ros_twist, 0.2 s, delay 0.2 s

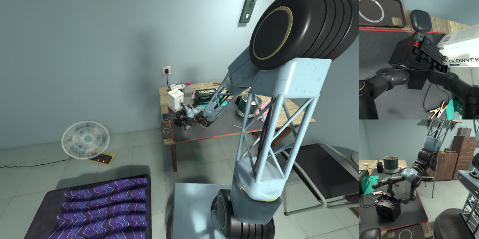R 634 193 827, 58 46 -68, 78 -7 62, 30, tips 0 -28 158, 30 110 168, 0 25 160, -30 110 168. Base. Head 2 48. Camera 19 206 1498, 67 2 -74, 3 -100 0

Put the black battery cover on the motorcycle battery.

twist: {linear: {x: -0.006, y: -0.004, z: 0.028}, angular: {x: 0.00, y: 0.00, z: 0.00}}
gripper: {position: 0.026}
thumb: {thumb_x: 0.000, thumb_y: 0.000, thumb_z: 0.000}
index: {index_x: 0.000, index_y: 0.000, index_z: 0.000}
middle: {middle_x: 0.000, middle_y: 0.000, middle_z: 0.000}
ring: {ring_x: 0.000, ring_y: 0.000, ring_z: 0.000}
cmd_vel: {linear: {x: 0.000, y: 0.000}, angular: {z: 0.00}}
head: {pan: 0.00, tilt: 0.00}
